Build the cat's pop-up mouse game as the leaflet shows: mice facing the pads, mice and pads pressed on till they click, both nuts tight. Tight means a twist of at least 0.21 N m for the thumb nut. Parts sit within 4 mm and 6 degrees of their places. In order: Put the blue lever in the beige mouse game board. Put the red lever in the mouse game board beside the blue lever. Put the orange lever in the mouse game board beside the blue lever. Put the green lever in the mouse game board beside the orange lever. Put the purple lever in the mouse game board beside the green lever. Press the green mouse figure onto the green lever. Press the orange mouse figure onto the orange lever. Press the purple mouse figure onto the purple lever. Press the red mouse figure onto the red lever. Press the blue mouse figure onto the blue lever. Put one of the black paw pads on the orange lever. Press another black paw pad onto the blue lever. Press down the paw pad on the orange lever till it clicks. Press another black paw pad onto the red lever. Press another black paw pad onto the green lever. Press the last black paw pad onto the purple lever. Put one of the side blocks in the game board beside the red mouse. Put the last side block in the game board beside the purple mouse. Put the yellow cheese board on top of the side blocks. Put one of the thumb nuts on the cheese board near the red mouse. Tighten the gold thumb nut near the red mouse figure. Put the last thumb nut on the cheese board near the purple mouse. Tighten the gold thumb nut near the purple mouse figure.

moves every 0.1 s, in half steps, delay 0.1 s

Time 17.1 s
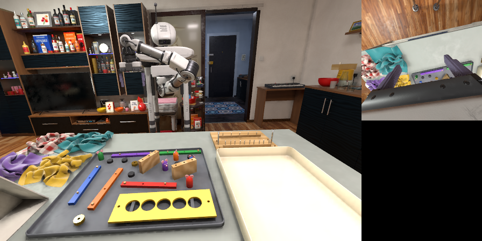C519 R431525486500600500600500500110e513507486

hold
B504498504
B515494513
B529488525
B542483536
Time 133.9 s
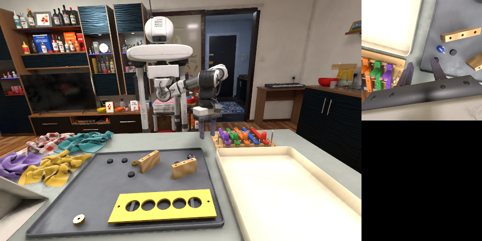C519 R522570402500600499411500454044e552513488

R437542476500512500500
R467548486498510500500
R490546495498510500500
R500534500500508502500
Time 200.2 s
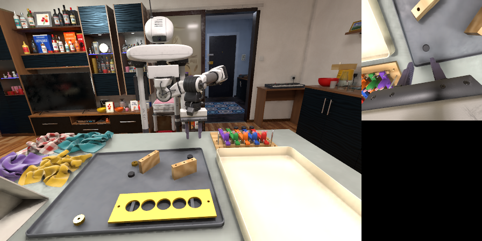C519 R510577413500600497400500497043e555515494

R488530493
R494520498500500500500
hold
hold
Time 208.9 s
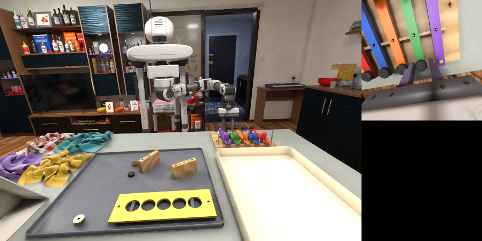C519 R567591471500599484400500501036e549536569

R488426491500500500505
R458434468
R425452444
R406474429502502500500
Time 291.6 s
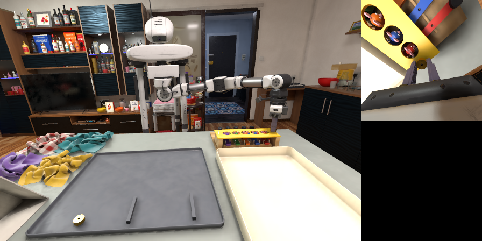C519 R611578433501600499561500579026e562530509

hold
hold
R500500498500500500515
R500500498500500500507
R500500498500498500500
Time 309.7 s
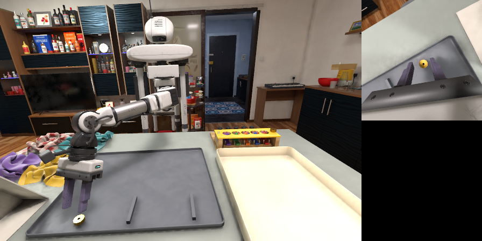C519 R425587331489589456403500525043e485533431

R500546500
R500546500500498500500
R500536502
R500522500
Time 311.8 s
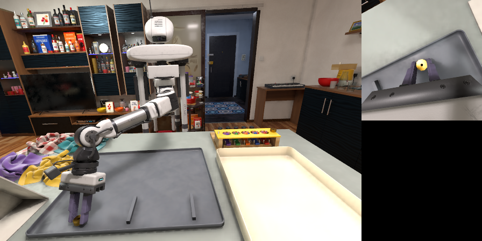C519 R425597331491589455402500520026e484538431

R500470500
R500446500
R504428502
R515410511500496500500
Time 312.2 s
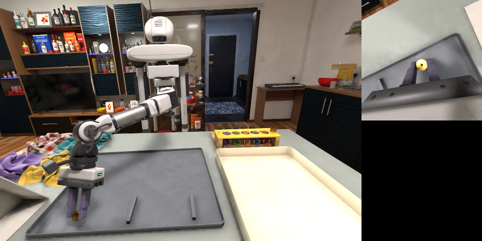C519 R425590331491589455402500520026e485535431

R533404524500490500500
R559428547502484500500
R582464569502480500500
R596488577502476500500e614470544
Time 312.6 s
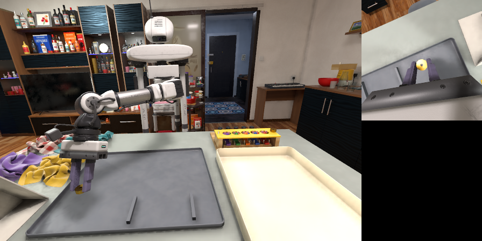C519 R432572337494589454401500513026e493524434

R598498582502474500500
R598500582502474500500
R600502582502474500500
R600502582502472500500
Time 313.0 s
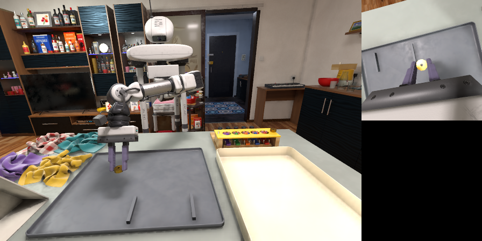C519 R453571354502589454400500495026e516517445

R600500584502472500500
R598500584502472500500e576490572
R598500582500472500500e576512572
R598502582500472500500e572510578
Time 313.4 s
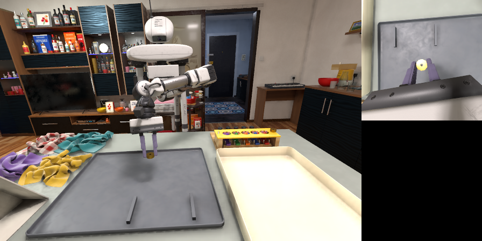C519 R474571372511589455403500475026e534513460

R600502582502472500500e563498584
R600500584502472500500
R598500584502472500500
R598500582500474500500
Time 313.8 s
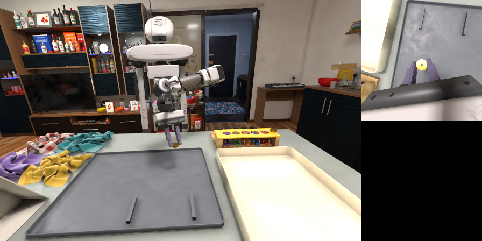C519 R495571390520589458410500456026e548513478

R598500582500474500500
R598500584500472500500
R598500584502472500500
R598500582502472500500
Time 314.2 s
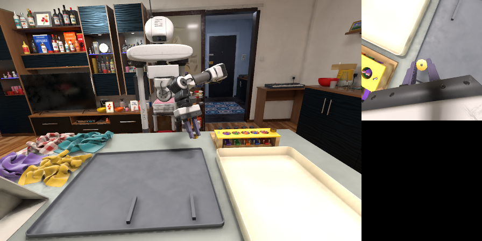C519 R516571408528589463421499439026e556512500

R596502581500472500500
R584502573500472500500
R569504560500474500500
R552506543502476500500
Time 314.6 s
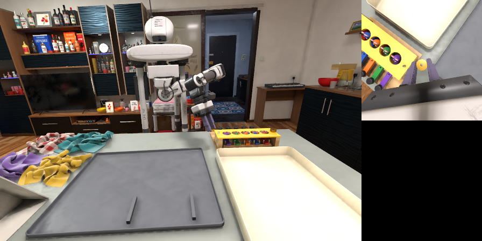C519 R536571425534589469435499424026e559512523

R538508532502480500500
R523510519500486500500
R511510511500490500500
R504506504
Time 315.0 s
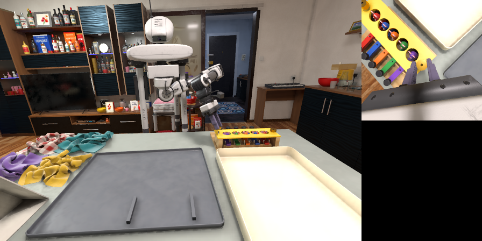C519 R545573433538589475447499415026e558513530

hold
hold
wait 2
R500502502
R500506506
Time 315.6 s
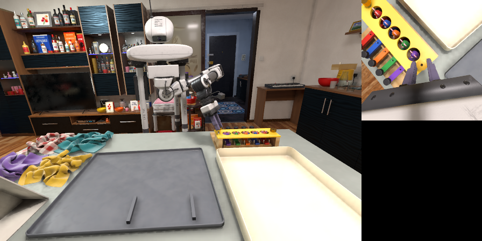C519 R545574433539589476449500414026e558513530

R500510506
R500510502
R500508500
R500508500
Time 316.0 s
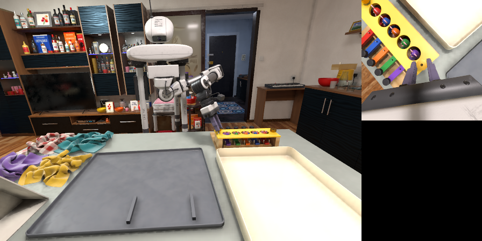C519 R545576434539589476449500414026e558514531

R500510500
R498512500
R498510500
R498508502
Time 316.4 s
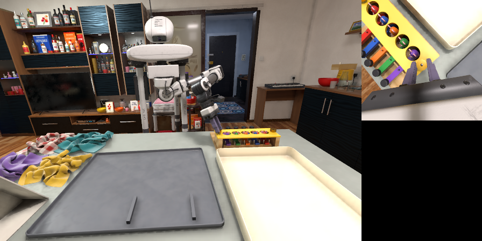C519 R545578434539589476449500414026e559515530

R500506500500500500500
hold
hold
R498506500500500500514
R498506500500500500508
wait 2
R500504500
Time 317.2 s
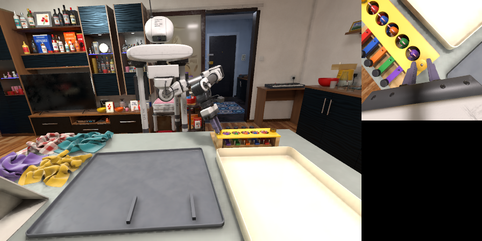C519 R545578434539589476449500414030e559515530

hold
R500498500506500508500
R500500500513500523500
R498500502518500533500
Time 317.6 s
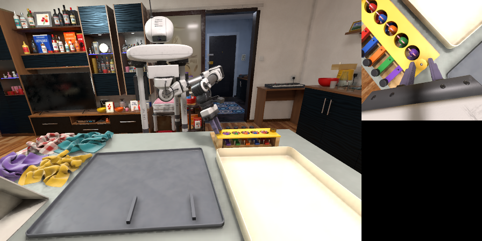C519 R545579434537590478449500414034e559515530

R498500502522500535500
R498498502522500535500
R498498500522500535500
R498498500516474529500
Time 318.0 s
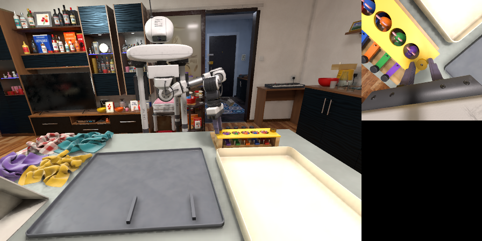C519 R545578434513599492449500414034e560519527

R498500502507430514500
R500500502500400504500
R500500500498390500500
R500500500500388500500e492474502
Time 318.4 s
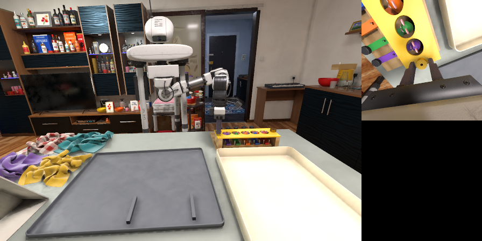C519 R544578435500600499490499400034e560518524

R500500500500388500500
R502500500500412500466
R500500500500458500500
R500500500500490500500
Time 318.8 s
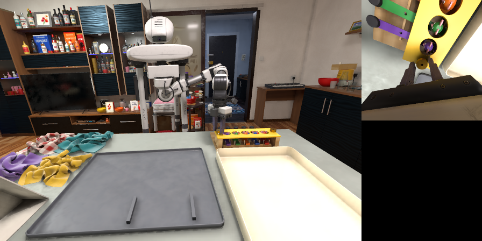C519 R545578435500600499562499422034e558512524

hold
hold
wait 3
R500500500500546500500
R500500500500592500500
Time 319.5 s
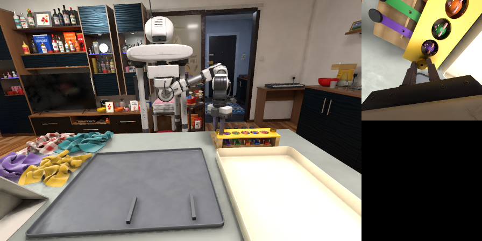C519 R545578435500600499566499425026e558511524

R500500500500610500500
R500500500500610500500e510534499
R498500500500610500500
R498500500500610500500
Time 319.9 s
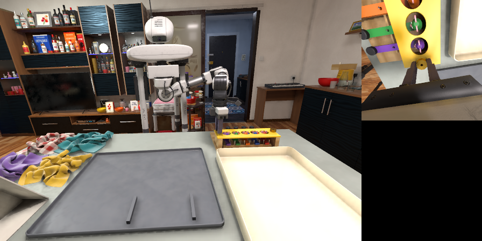C519 R545578434500600499497499400026e560517524

R498500500500612500500
R500500500500612500500
R500500500500610500500
R500500500500610500500e506530498
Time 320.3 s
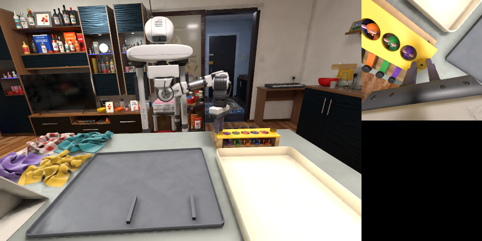C519 R545578434500600500424500434026e562523524

R500500500500610500500
R500500500500612500500
R500500500500612498500
R500500500500610498500
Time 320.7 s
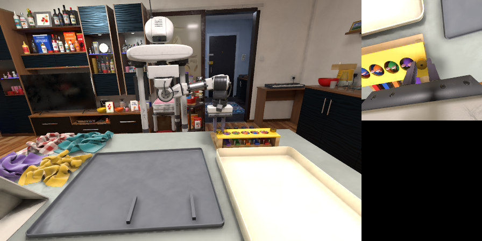C519 R545578434500600500401500511026e563529523

R500500500500610500500
R500500500500612500500
R500500500500612498500
R500500500500610500500
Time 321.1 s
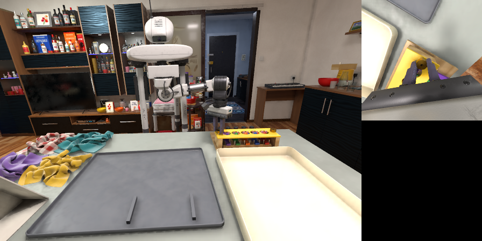C519 R545578435500600500441500581026e563532523

R500500500500610500500
R500500500500612500500e500494504
R500500500500612500500e498486500
R500500500500610500500
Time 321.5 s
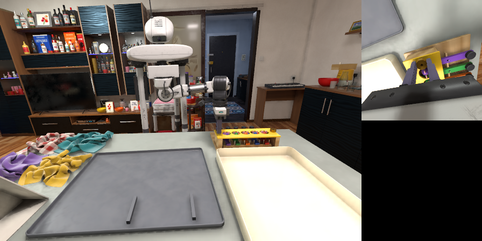C519 R545578435501600500519500598026e563534522

R500500500500610500500
R500500500500610498500
R500500498500612500500
R500500498500604500500
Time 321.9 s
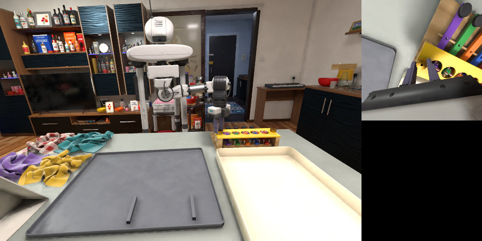C519 R545578435501600499585500553026e563535522

R500500498500566498500
hold
hold
hold
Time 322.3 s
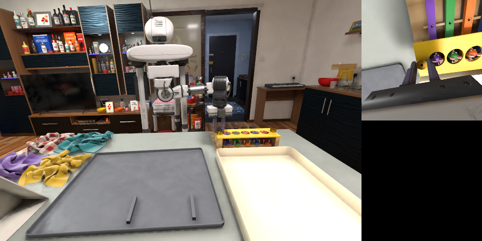C519 R545578435501600499600499505026e564537522

R500500500500500500514
R500500498500500500507
hold
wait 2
R500500500
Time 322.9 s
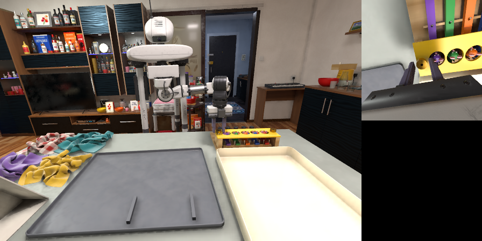C519 R545578434500600500600500505035e563537522

hold
hold
R500500500500474500500
R500498500500428500500
R500498500500394500500
